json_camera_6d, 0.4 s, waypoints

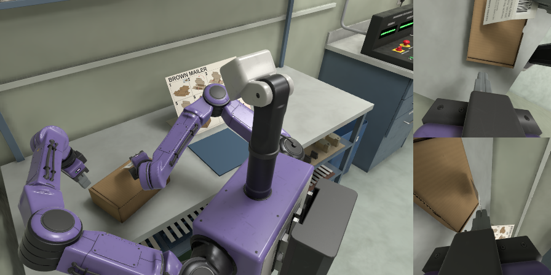R -239 86 1017, -42 -11 90, -41 -86 -29, 0. L -396 148 952, 15 65 75, 81 36 -47, 0. Base. Camera 856, -1 -79 -61
{"right": {"position": [-0.239, 0.086, 1.017], "rotation": [-0.809, 0.491, -0.321, -0.408, -0.864, -0.293], "gripper": 0.000}, "left": {"position": [-0.396, 0.148, 0.952], "rotation": [0.573, -0.673, 0.469, 0.806, 0.357, -0.473], "gripper": 0.000}, "base": [0.000, 0.000, 0.000]}

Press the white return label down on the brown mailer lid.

{"right": {"position": [-0.239, 0.110, 1.035], "rotation": [-0.805, 0.496, -0.327, -0.411, -0.862, -0.296], "gripper": 0.000}, "left": {"position": [-0.347, 0.106, 1.025], "rotation": [0.570, -0.673, 0.471, 0.807, 0.354, -0.472], "gripper": 0.000}, "base": [0.000, 0.000, 0.000]}
